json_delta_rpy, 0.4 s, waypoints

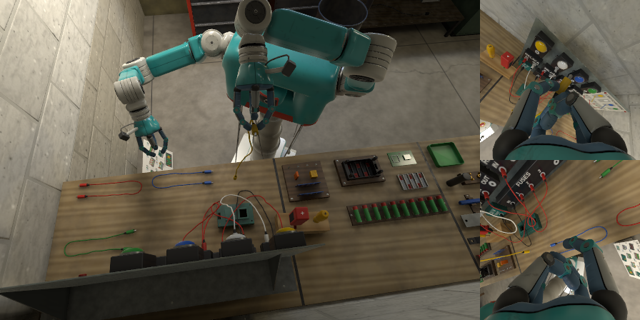R 517 -279 1107, 43 41 -80, -57 -56 -60, 0, tips 0 22 80, 15 0 123, 0 -7 98, -15 0 123. L 478 37 1402, 75 34 -57, 52 24 82, 0, tips 0 -22 80, 10 0 122, 0 7 98, -12 0 123. Base. Camera 765 112 1860, -39 -15 -91, -37 93 1

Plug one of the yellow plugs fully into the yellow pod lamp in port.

{"right": {"position": {"x": -0.2, "y": 0.3, "z": 0.2}, "rotation": {"roll": 0.1, "pitch": 0.1, "yaw": 0.0}, "thumb": {"thumb_x": 0.0, "thumb_y": 1.4, "thumb_z": 5.3}, "index": {"index_x": -0.1, "index_y": 0.0, "index_z": 0.0}, "middle": {"middle_x": 0.0, "middle_y": -10.0, "middle_z": -11.0}, "ring": {"ring_x": 0.1, "ring_y": 0.0, "ring_z": 0.0}}, "left": {"position": {"x": 11.6, "y": -12.8, "z": -53.1}, "rotation": {"roll": -2.3, "pitch": 4.5, "yaw": 0.9}, "thumb": {"thumb_x": 0.0, "thumb_y": -1.3, "thumb_z": 5.1}, "index": {"index_x": -14.9, "index_y": 0.0, "index_z": -9.0}, "middle": {"middle_x": 0.0, "middle_y": 9.4, "middle_z": -11.7}, "ring": {"ring_x": 12.5, "ring_y": 0.0, "ring_z": -6.4}}, "base": {"forward": 0.2, "left": 0.0, "turn_left": -0.1}}
